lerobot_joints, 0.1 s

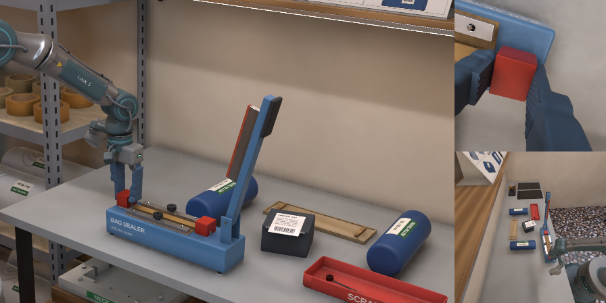R joints 34 18 108 0 52 -19, 444 -274 98, 2 -1 -100, 25 97 0, 34. Torso joints 19. Base. Camera -1101 -1032 854, 90 28 -34, 31 -95 4
{"j1.pos": 33.6, "j2.pos": 18.0, "j3.pos": 108.3, "j4.pos": 0.4, "j5.pos": 52.3, "j6.pos": -19.3, "grip.pos": 38, "t1.pos": 19.0, "forward.pos": 0.0, "left.pos": 0.0, "turn_left.pos": 0.0}

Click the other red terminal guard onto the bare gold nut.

{"j1.pos": 33.6, "j2.pos": 18.3, "j3.pos": 108.5, "j4.pos": 0.4, "j5.pos": 51.9, "j6.pos": -19.3, "grip.pos": 0, "t1.pos": 19.0, "forward.pos": 0.0, "left.pos": 0.0, "turn_left.pos": 0.0}
